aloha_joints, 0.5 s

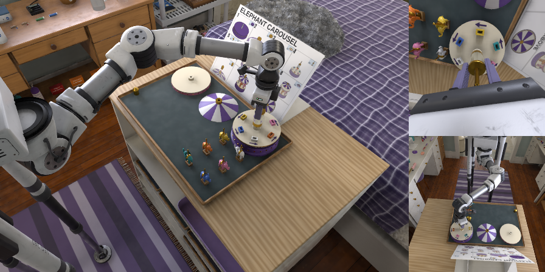R joints -27 105 100 69 73 87 -165, 865 -73 144, 0 0 -100, 82 57 0, 35. Torso joints 682. Base. Camera 364 -550 858, 32 53 -79, 86 -51 0
[-0.479, 1.825, 1.737, 1.199, 1.271, 1.513, -2.872, 0.32, 0.682, 0.000, 0.000, 0.000]

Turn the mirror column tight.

[-0.478, 1.803, 1.706, 1.191, 1.302, 1.537, -2.371, 0.00, 0.682, 0.000, 0.000, 0.000]
